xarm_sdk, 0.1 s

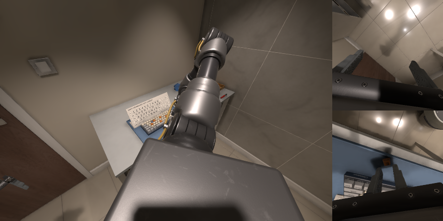R 161 -639 41, 14 0 -99, 1 100 0, 25. L 642 -8 118, 0 0 -100, 0 100 0, 110. Head -74 39. Camera 74 -83 618, 22 -74 -63, -96 -28 0
right.set_servo_cartesian([161.4, -638.5, 41.1, -180.0, 7.9, 179.2])
right.set_gripper_position(193)
left.set_servo_cartesian([642.2, -7.5, 118.0, 180.0, 0.0, 180.0])
left.set_gripper_position(850)
head.move(-73.8, 39.3)

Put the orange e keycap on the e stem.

right.set_servo_cartesian([160.6, -637.9, 40.2, -180.0, 7.9, 179.1])
left.set_servo_cartesian([642.2, -7.2, 117.7, 180.0, 0.0, 180.1])
